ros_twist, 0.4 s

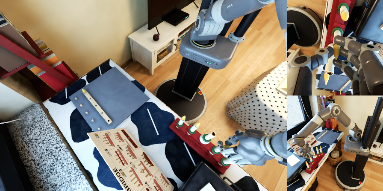R 533 325 228, -4 -20 -98, 100 -1 -4, 11, tips 0 -15 174, 30 6 174, 0 19 179, -30 5 174. Base. Camera 792 99 831, -39 -30 -87, -55 83 -4

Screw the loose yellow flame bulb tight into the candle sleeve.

twist: {linear: {x: 0.002, y: 0.005, z: -0.001}, angular: {x: -0.06, y: -0.29, z: -1.39}}
gripper: {position: 0.000}
thumb: {thumb_x: 0.000, thumb_y: 0.000, thumb_z: 0.000}
index: {index_x: 0.000, index_y: 0.000, index_z: 0.000}
middle: {middle_x: 0.000, middle_y: 0.000, middle_z: 0.000}
ring: {ring_x: 0.000, ring_y: 0.000, ring_z: 0.000}
cmd_vel: {linear: {x: 0.000, y: 0.000}, angular: {z: 0.000}}
